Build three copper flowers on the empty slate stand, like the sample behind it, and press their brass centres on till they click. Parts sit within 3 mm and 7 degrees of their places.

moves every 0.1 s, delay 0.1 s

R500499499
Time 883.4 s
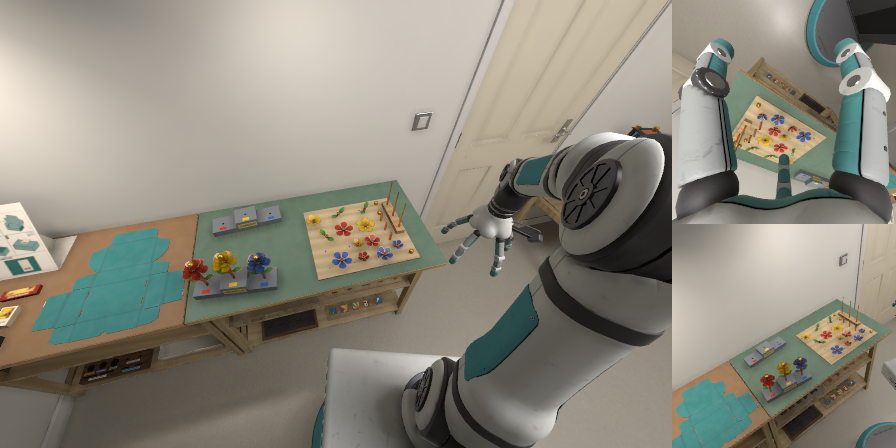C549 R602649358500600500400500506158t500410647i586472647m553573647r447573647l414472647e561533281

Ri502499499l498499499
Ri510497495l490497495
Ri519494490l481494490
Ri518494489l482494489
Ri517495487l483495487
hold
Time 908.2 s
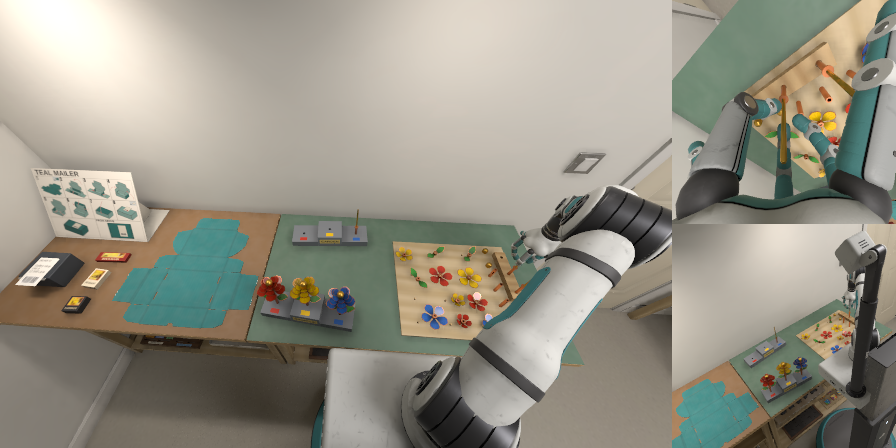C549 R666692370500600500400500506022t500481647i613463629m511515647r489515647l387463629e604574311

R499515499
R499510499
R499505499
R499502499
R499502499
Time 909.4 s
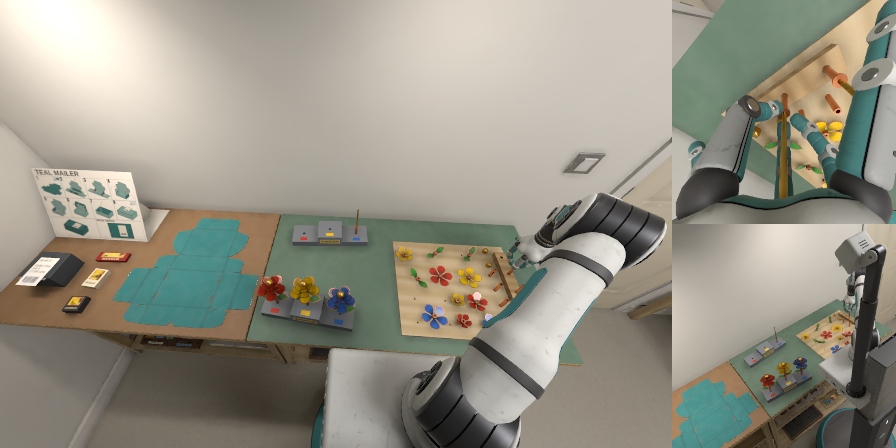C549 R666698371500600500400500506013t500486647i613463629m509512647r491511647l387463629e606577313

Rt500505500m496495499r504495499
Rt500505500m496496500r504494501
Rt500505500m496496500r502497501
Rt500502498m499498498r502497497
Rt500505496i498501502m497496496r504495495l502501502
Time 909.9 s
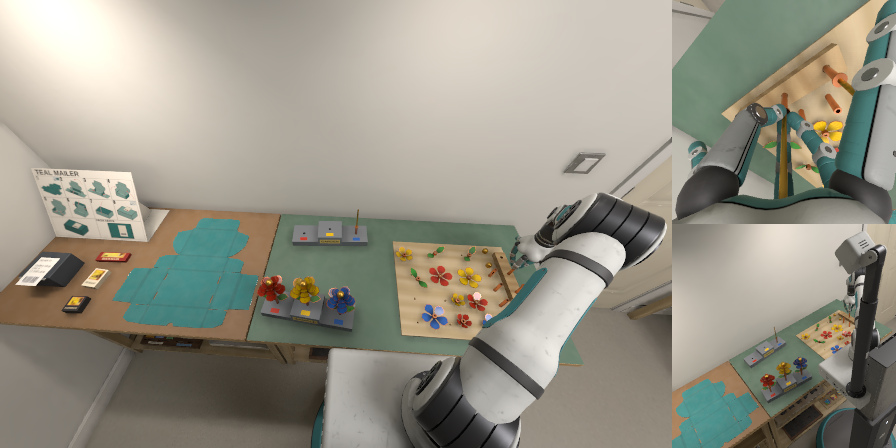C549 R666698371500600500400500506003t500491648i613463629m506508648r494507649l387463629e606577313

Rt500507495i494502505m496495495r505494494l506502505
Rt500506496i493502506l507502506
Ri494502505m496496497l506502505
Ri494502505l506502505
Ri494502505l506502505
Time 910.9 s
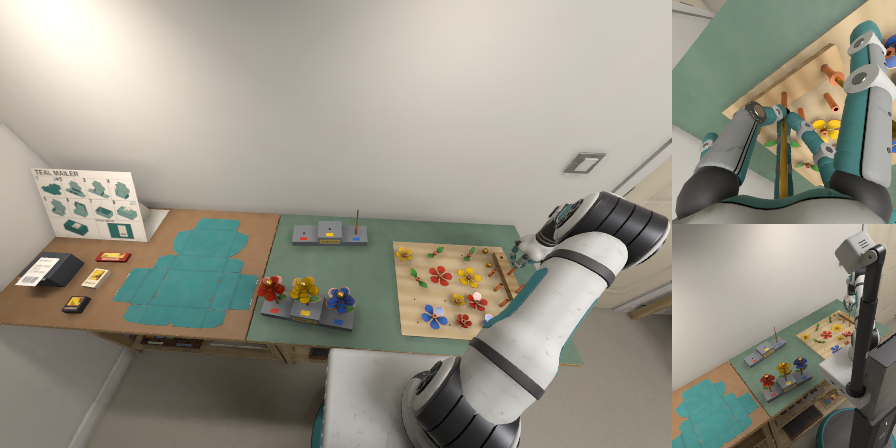C549 R666694370500600500400500506002t500491646i598468641m506508646r494507647l402468641e604572311

R496448500
R492452501i496502502m497495497l504502502
R482463503
R469476506i497501501l503501501
R457489510i497501501l503501501
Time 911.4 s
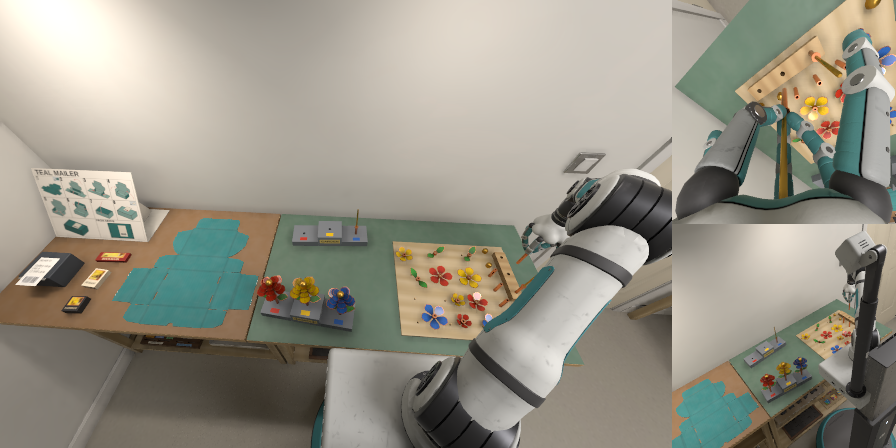C549 R660671372500600500400500506002t500491646i592471644m506507646r495507647l408471644e595560307

R449498512
R446502512
R446502512
R447502512
R447502512
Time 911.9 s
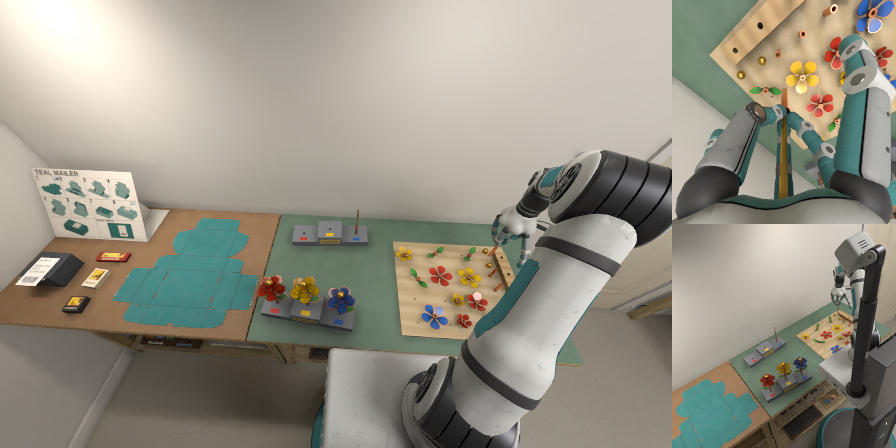C549 R633670378501600500400501506002t500491646i589471645m506507646r495507647l411471645e582552308

R446503512
R446503512
R447503512
R448502512
R447502512
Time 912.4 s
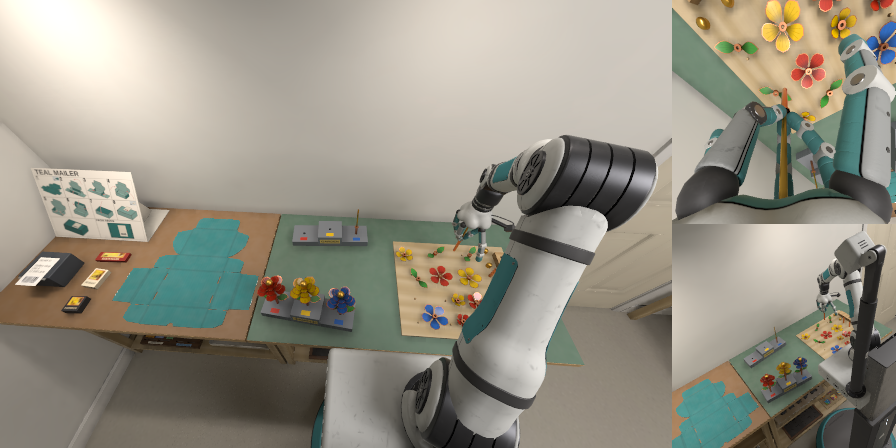C549 R605672386501600500400501506002t500491646i589471645m506507646r495507647l411471645e570549310

R447502512
R447502512
R447502512
R448503512
R448503512r503494497
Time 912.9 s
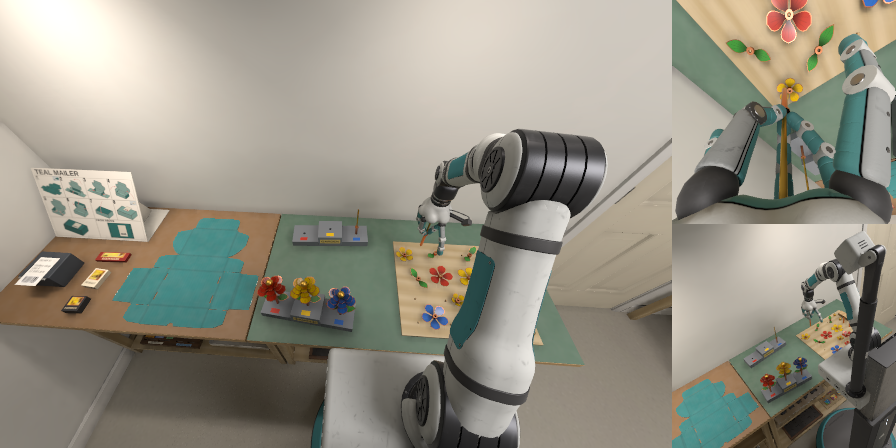C549 R576674393501600500400501506002t500491646i589471645m506507646r495507647l411471645e559549314

R448502512
R448502512
R448502512
R448502512
R448503512
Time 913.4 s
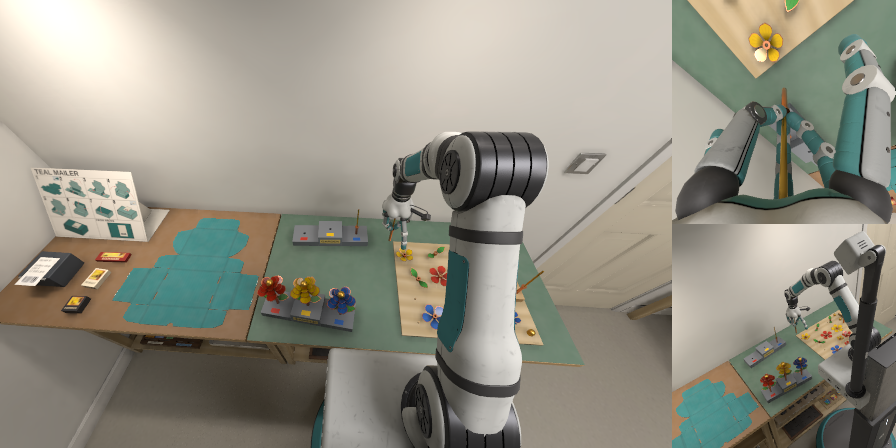C549 R544676400501600500400501506002t500491646i589471645m506507646r494507647l411471645e547552318

R448502512
R448502512
R448502512
R448503512
R449503512
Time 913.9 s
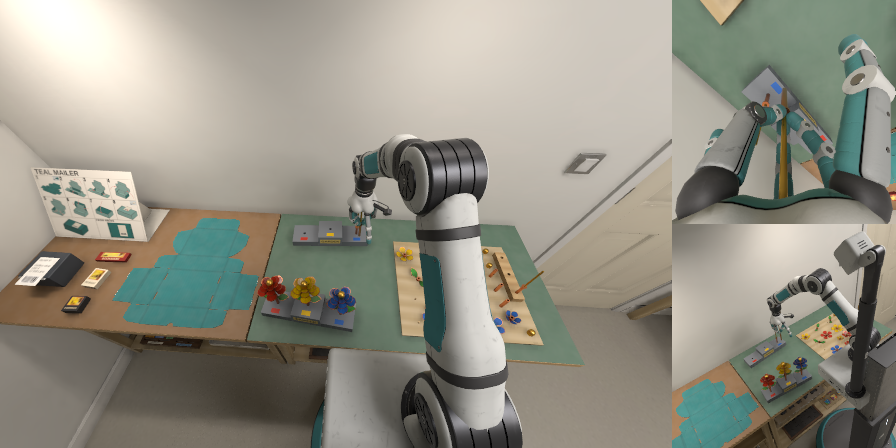C549 R518678407501600500400501506002t500491646i589471645m506507646r494507647l411471645e535560324

R449502512
R448502512r504495496
R448502512
R448502512
R449502512
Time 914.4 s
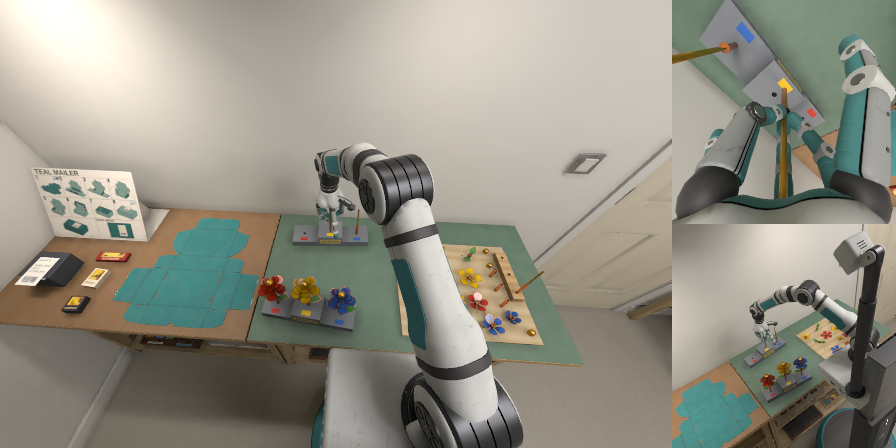C549 R490680414501600500400501506002t500491646i589471645m506507646r494507647l411471645e521573329

R451503511
R460509509
R471516506
R485517503
R494512501
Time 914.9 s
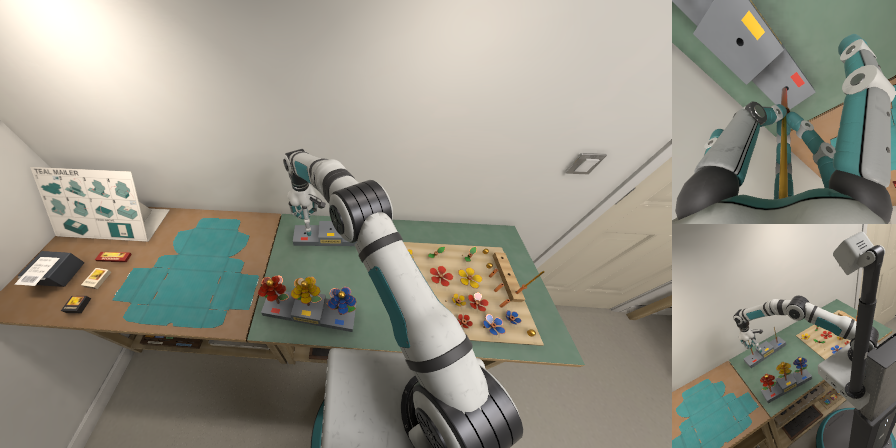C550 R468686419501600500400501506002t500491646i589471645m506507646r494507647l411471645e512590333

R499505499
R501501498
hold
hold
hold
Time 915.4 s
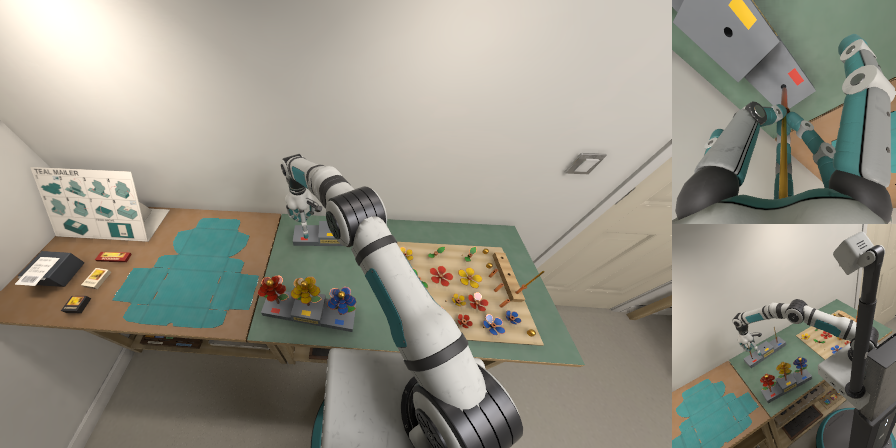C550 R467688419500600500400500506002t500491646i589471645m506507646r494507647l411471645e511591333

hold
R502498499
R503498498
R503498498
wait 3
R501501499
R501503499
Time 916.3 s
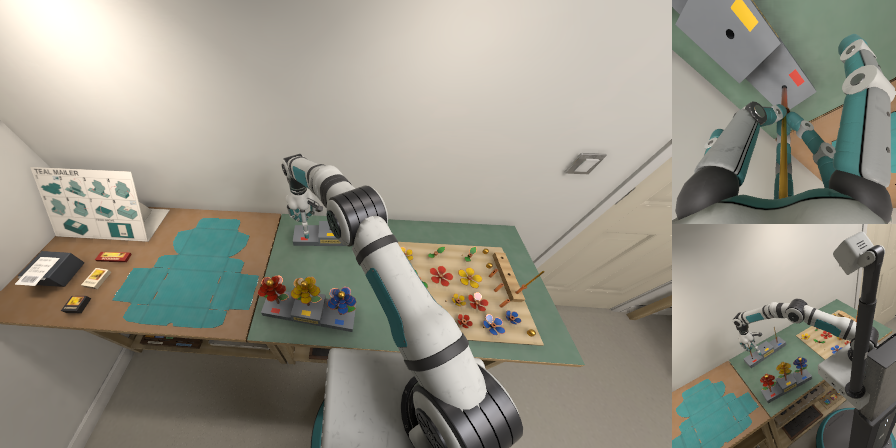C549 R468689419500600500400500506002t500491646i589471645m506507646r494507647l411471645e512591334

R501504499
R500504500
R500504499
R501504499
R501504499
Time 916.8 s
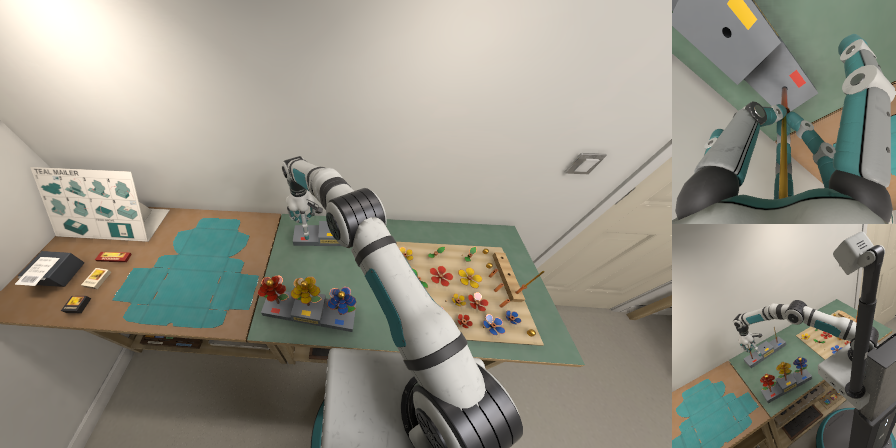C550 R467691420500600500400500506002t500491646i589471645m506507646r494507647l411471645e511593334

R502504499
R501504498
R501504498
R501504498
R501504499
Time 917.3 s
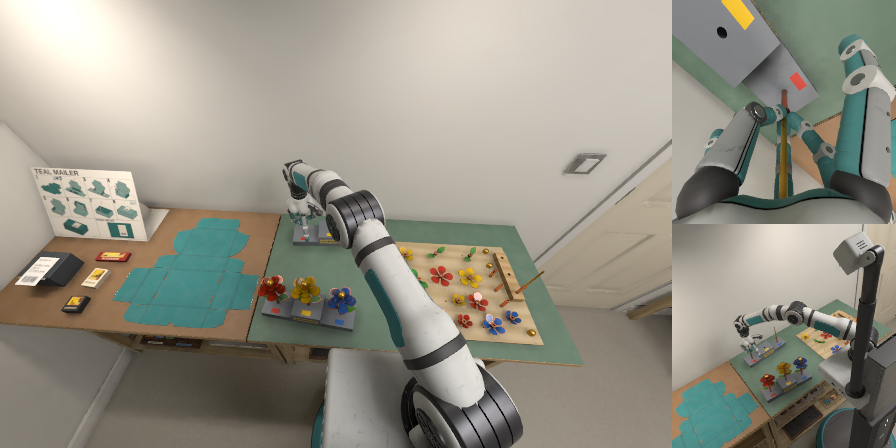C550 R467695420500600500400500506002t500491646i589471645m506507646r494507647l411471645e511594335

R502504498
R502504498
R501504498
R501505498
R501503498
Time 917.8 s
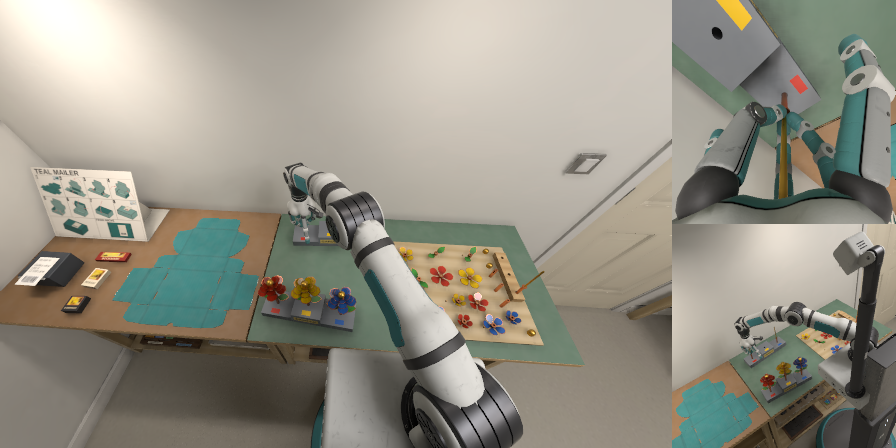C550 R468698419500600500400500506002t500491646i589471645m506507646r494507647l411471645e511596335

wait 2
R502499499t500505498m498496498r504495497
Rt500502499m499499499r501498499
Rt500499500m500500499r499500500
R501499498m500501500
Rt500499500m501500500r500501500
Rt500499500m501501500r500501500
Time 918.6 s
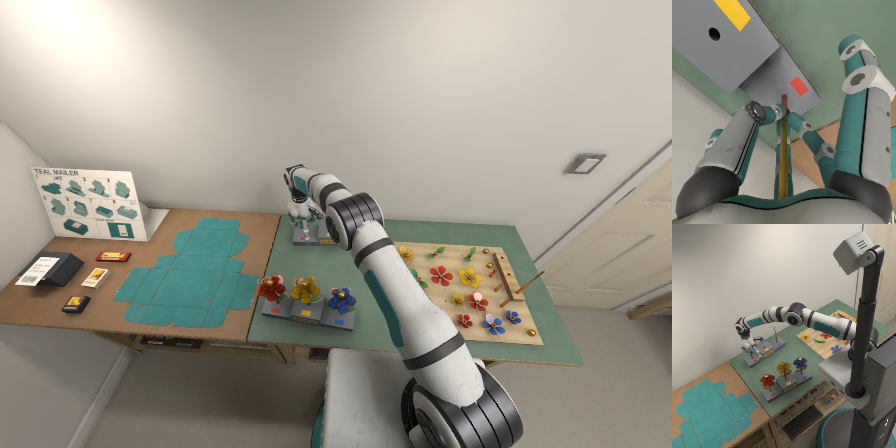C549 R468698419500600500400500506006t500490647i589471645m507509647r493509648l411471645e511596335

Rt500497500m502502500r499502499
Rt500494500i507498497m503505500r496506499l493498497
Ri515495491r497505499l485495491
Rt500496500i515495490l485495490
Ri514495490l486495490
Ri510496492l490496492
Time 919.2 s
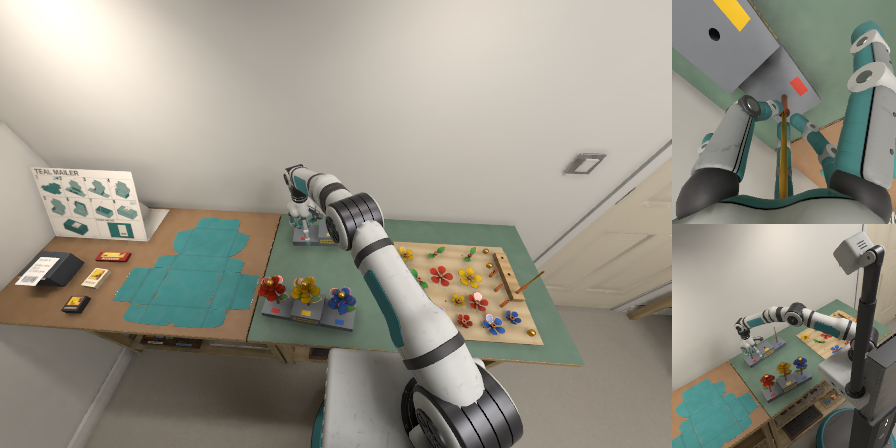C549 R468698419500600500400500506017t500484647i603467637m510513647r490514647l397467637e511596335

hold
Ri504499497l496499497
hold
Ri501500499l499500499
hold
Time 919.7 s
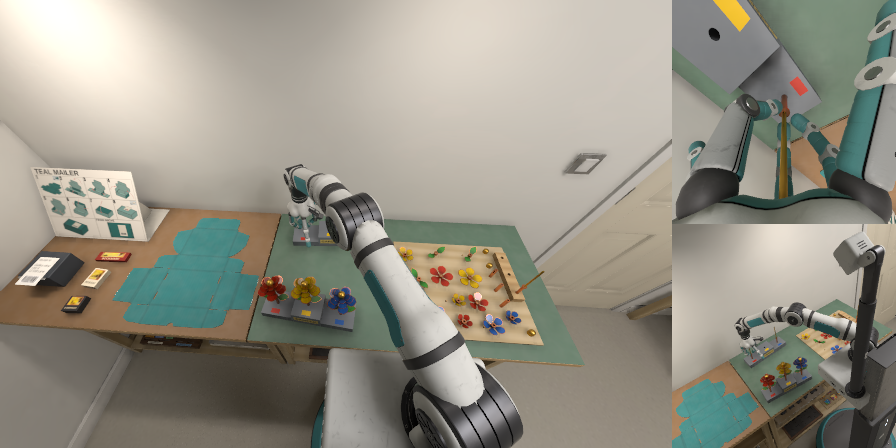C549 R468698419500600500400500506018t500483647i613464629m510514647r490514647l387464629e511596335

R501498499t500499500i500500499m501501500r500501500l500500499
R501491499t500498500i503499497m501502500r499501500l496499497
R501482499r499501500l496499496
R501466499l497499497
R501452498
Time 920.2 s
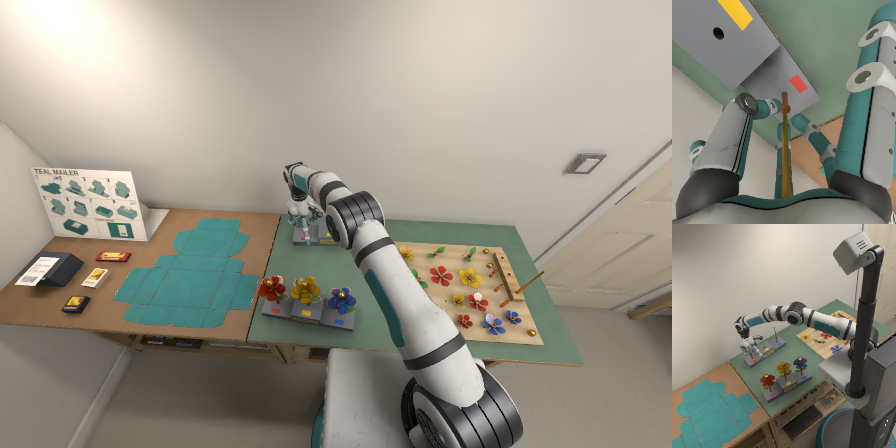C550 R468693419500600500400500506021t500481647i611464631m511515647r489515647l388464630e512592334

R501444498
R503444498
R511453495
R522464492
R535478487
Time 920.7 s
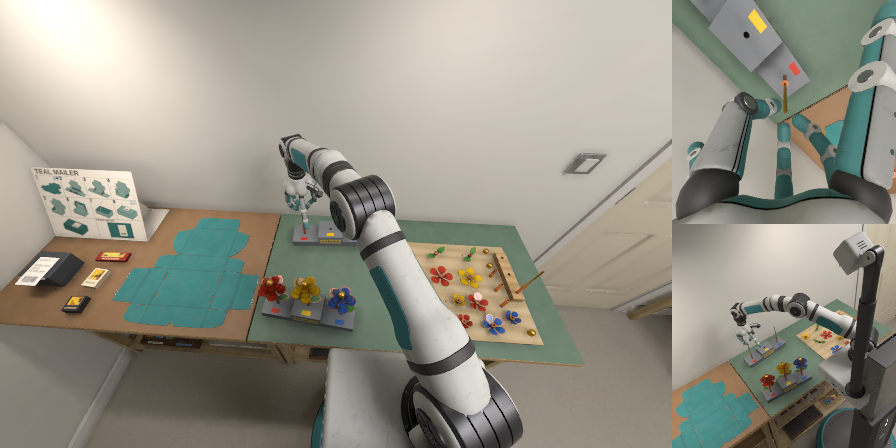C549 R471667418500600501400500506022t500481647i611464631m511515647r489515647l387464629e516576329

R546489483
R553496481
R555498481
R554499480
R554499480
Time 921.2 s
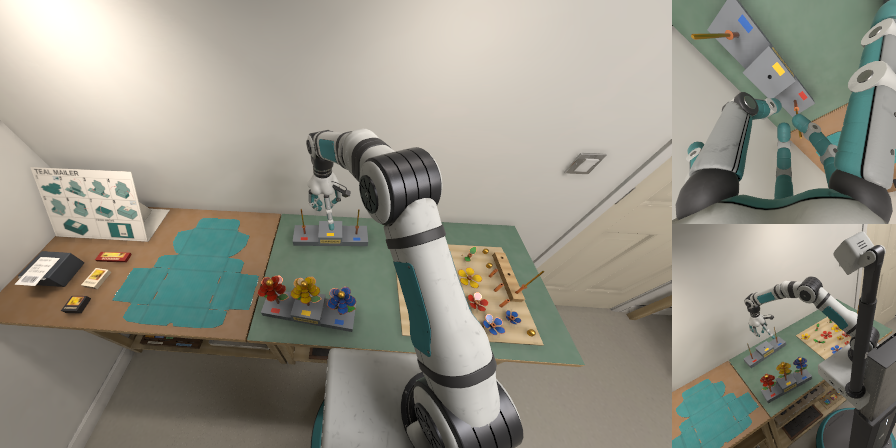C549 R496663410500600501400500506022t500481647i611464631m511515647r489515647l387464629e529557320

R554499480
R555498481
R555498481
R555499481
R554499480
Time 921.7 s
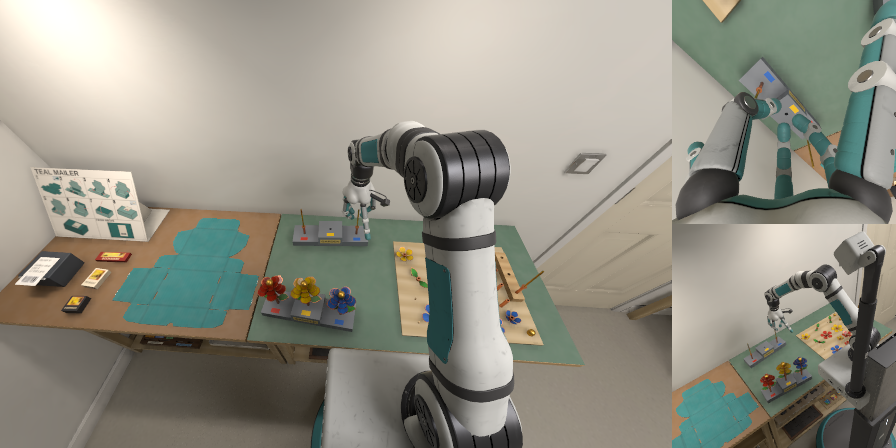C549 R525663400500600501400500506022t500481647i611464631m511515647r489515647l387464629e542547312

R554498480
R554498481
R555499481
R555499481
R554499480
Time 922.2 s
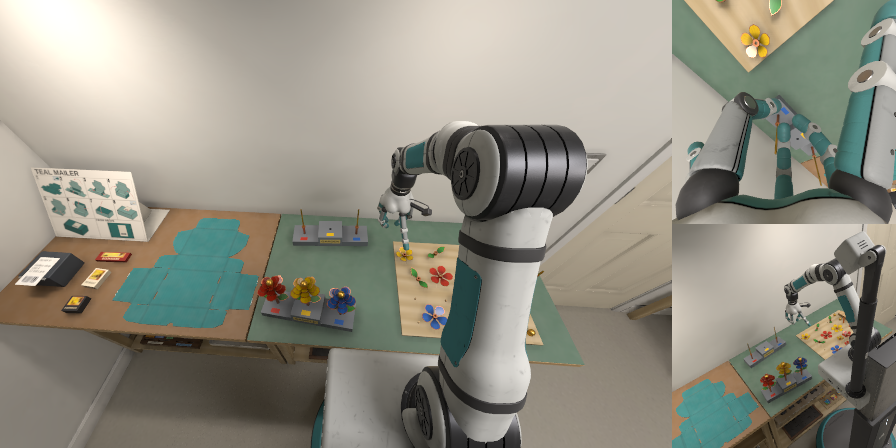C549 R554663390500600500400500506022t500481647i611464631m511515647r489515647l387464629e552542305

R554499480
R554499481
R555499481
R554499481
R554499480
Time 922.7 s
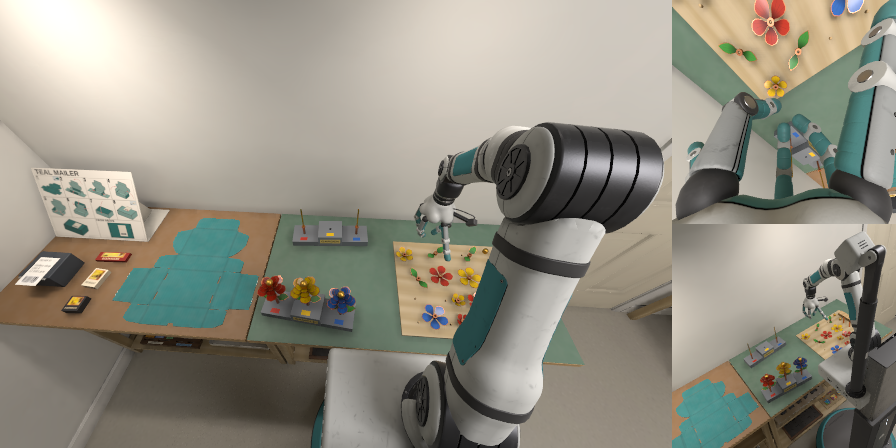C549 R583662380500600500400500506022t500481647i611464631m511515647r489515647l387464629e562540300

R554499480
R554499481
R554499481
R554499481
R554498481
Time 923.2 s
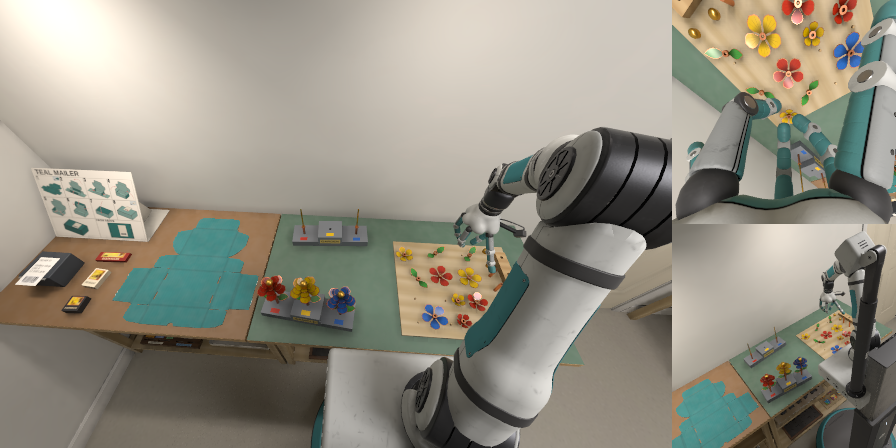C549 R615662369500600500400499506022t500481647i611464631m511515647r489515647l387464629e572541297

R553499480
R553499480
R553499481
R554499481
R553499481
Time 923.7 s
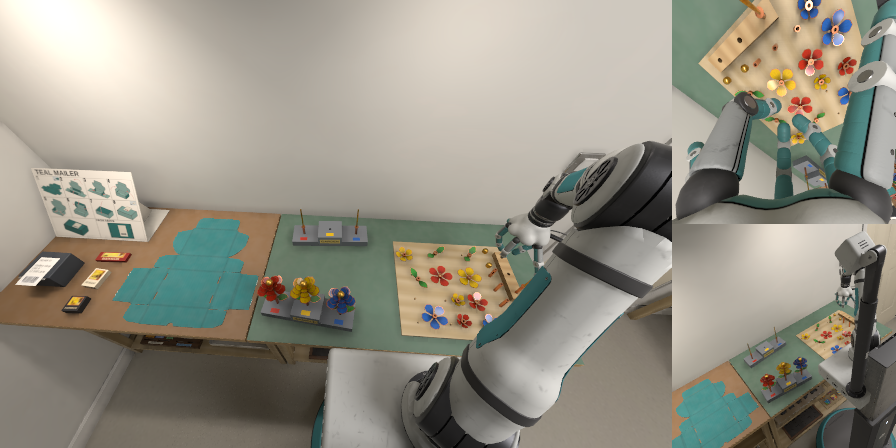C549 R642662360499600500400499506022t500481647i611464631m511515647r489515647l387464629e585546296

R551500482
R542506484
R532514488
R518516493
R507514496
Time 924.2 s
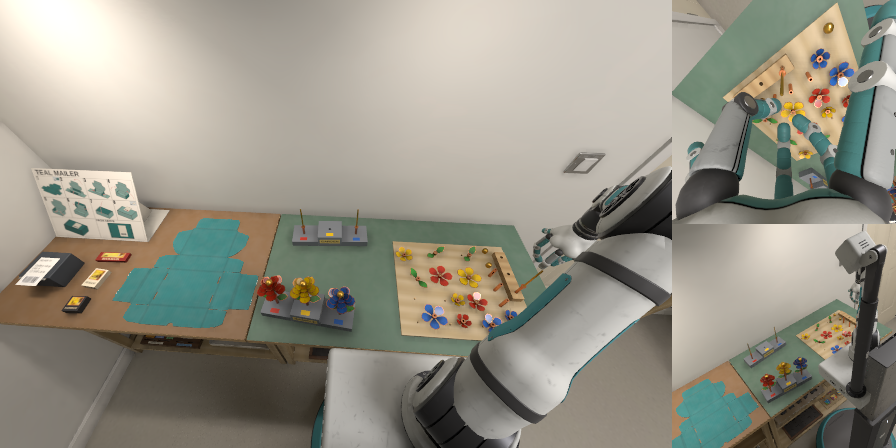C549 R664666352499600500400499506022t500481647i611464631m511515647r489515647l387463629e596553297

R501508498
hold
hold
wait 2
R498499499
R497499499
